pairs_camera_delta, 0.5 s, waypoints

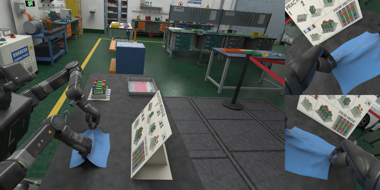R -274 274 869, -10 81 58, 99 7 8, 0, tips 16 41 123, 16 56 125, 7 45 63, -10 44 55, -22 42 51. L -282 186 1048, -8 96 27, -99 -6 -8, 0, tips 17 -38 124, 17 -51 123, 7 -45 63, -10 -43 56, -22 -42 51. Base. Camera 1513, 8 -90 -44

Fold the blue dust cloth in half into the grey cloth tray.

R: position x=+9 y=-50 z=-24 thumb thumb_x=+1 thumb_y=+14 thumb_z=-5 index index_x=+2 index_y=-14 index_z=-6 middle middle_x=+0 middle_y=+1 middle_z=+0 ring ring_x=+0 ring_y=+0 ring_z=+0 little little_x=+0 little_y=+0 little_z=+0 | L: position x=+9 y=-50 z=-24 rotation rx=+0.1 ry=+0.0 rz=+0.1 thumb thumb_x=+4 thumb_y=-36 thumb_z=-19 index index_x=+6 index_y=+29 index_z=-18 middle middle_x=+0 middle_y=+0 middle_z=+0 ring ring_x=+0 ring_y=+0 ring_z=+0 little little_x=+1 little_y=+1 little_z=+1 | base forward=+0 left=+0 turn_left=+0.0
